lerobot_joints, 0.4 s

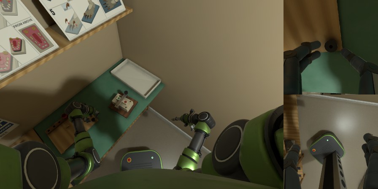R joints 40 -20 112 40 -93 83, 326 -331 107, 6 -4 -100, -54 -84 0, 126, tips 0 -75 146, 12 74 147, -12 74 147. L joints 26 3 83 32 -86 90, 451 359 56, -7 13 -99, 46 -87 -15, 41, tips 0 29 146, 12 -29 147, -12 -29 147. Torso joints 821. Base. Camera 99 -6 970, 50 -5 -86, -9 -100 0
{"right_j1.pos": 39.9, "right_j2.pos": -19.7, "right_j3.pos": 111.6, "right_j4.pos": 40.1, "right_j5.pos": -93.1, "right_j6.pos": 83.0, "right_grip.pos": 100, "right_thumb_x.pos": 0.0, "right_thumb_y.pos": -74.9, "right_thumb_z.pos": 145.6, "right_index_x.pos": 11.5, "right_index_y.pos": 73.6, "right_index_z.pos": 146.7, "right_middle_x.pos": -11.5, "right_middle_y.pos": 73.6, "right_middle_z.pos": 146.7, "left_j1.pos": 25.9, "left_j2.pos": 2.5, "left_j3.pos": 83.3, "left_j4.pos": 31.5, "left_j5.pos": -85.6, "left_j6.pos": 89.8, "left_grip.pos": 32, "left_thumb_x.pos": 0.0, "left_thumb_y.pos": 29.5, "left_thumb_z.pos": 145.6, "left_index_x.pos": 11.5, "left_index_y.pos": -28.6, "left_index_z.pos": 147.0, "left_middle_x.pos": -11.5, "left_middle_y.pos": -28.5, "left_middle_z.pos": 146.6, "t1.pos": 820.9, "forward.pos": 0.0, "left.pos": 0.0, "turn_left.pos": 0.0}

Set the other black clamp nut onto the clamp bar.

{"right_j1.pos": 39.9, "right_j2.pos": -19.7, "right_j3.pos": 111.6, "right_j4.pos": 40.1, "right_j5.pos": -93.1, "right_j6.pos": 83.0, "right_grip.pos": 100, "right_thumb_x.pos": 0.0, "right_thumb_y.pos": -74.8, "right_thumb_z.pos": 145.6, "right_index_x.pos": 11.5, "right_index_y.pos": 73.6, "right_index_z.pos": 146.8, "right_middle_x.pos": -11.5, "right_middle_y.pos": 73.6, "right_middle_z.pos": 146.8, "left_j1.pos": 25.7, "left_j2.pos": 3.1, "left_j3.pos": 78.4, "left_j4.pos": 31.4, "left_j5.pos": -81.5, "left_j6.pos": 87.6, "left_grip.pos": 33, "left_thumb_x.pos": 0.0, "left_thumb_y.pos": 29.3, "left_thumb_z.pos": 145.2, "left_index_x.pos": 11.5, "left_index_y.pos": -28.2, "left_index_z.pos": 147.0, "left_middle_x.pos": -11.5, "left_middle_y.pos": -28.2, "left_middle_z.pos": 146.6, "t1.pos": 820.9, "forward.pos": 0.1, "left.pos": -0.1, "turn_left.pos": 0.0}
